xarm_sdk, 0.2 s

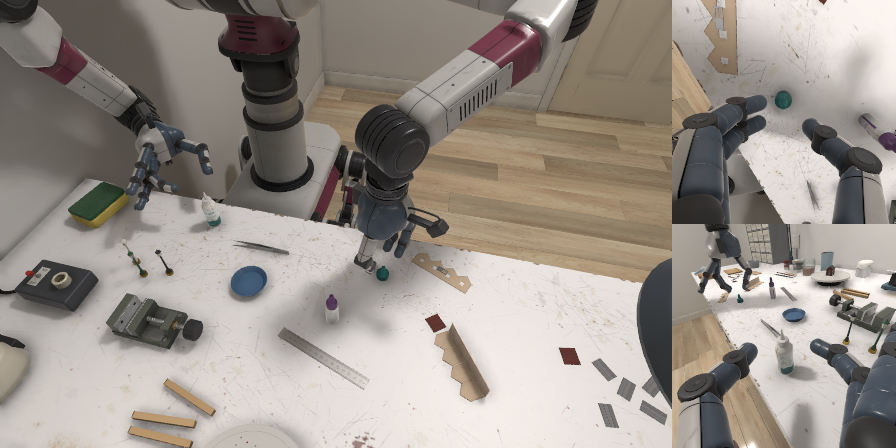R 410 -17 93, 55 81 -19, 83 -56 -1, 54, tips 0 -37 145, 23 101 130, 0 35 146, -23 101 130. L 478 370 59, 0 0 -100, 93 -36 0, 37, tips 0 28 145, 23 -26 146, 0 -26 147, -23 -103 129. Camera 884 408 588, -64 -18 -75, -26 97 -1
right.set_servo_cartesian([410.1, -16.8, 93.1, -176.9, -78.9, 52.8])
right.set_gripper_position(363)
right.move_thumb(0.0, -36.8, 144.8)
right.move_index(23.0, 101.2, 130.5)
right.move_middle(0.0, 34.7, 146.5)
right.move_ring(-23.0, 101.2, 130.5)
left.set_servo_cartesian([478.1, 370.2, 58.7, -179.8, -0.2, 68.9])
left.set_gripper_position(246)
left.move_thumb(0.0, 28.0, 144.6)
left.move_index(23.0, -25.6, 146.3)
left.move_middle(0.0, -26.2, 146.7)
left.move_ring(-23.0, -102.5, 128.9)

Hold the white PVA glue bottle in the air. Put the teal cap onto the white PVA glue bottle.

right.set_servo_cartesian([407.6, -19.4, 88.0, -179.7, -78.0, 54.7])
right.set_gripper_position(364)
right.move_thumb(0.0, -37.7, 144.9)
right.move_index(23.0, 103.3, 129.2)
right.move_middle(0.0, 34.7, 146.6)
right.move_ring(-23.0, 103.3, 129.2)
left.set_servo_cartesian([478.0, 370.4, 58.3, -179.8, -0.2, 68.9])
left.set_gripper_position(244)
left.move_thumb(0.0, 28.2, 144.9)
left.move_index(23.0, -25.9, 146.4)
left.move_middle(0.0, -25.7, 146.3)
left.move_ring(-23.0, -103.0, 128.4)
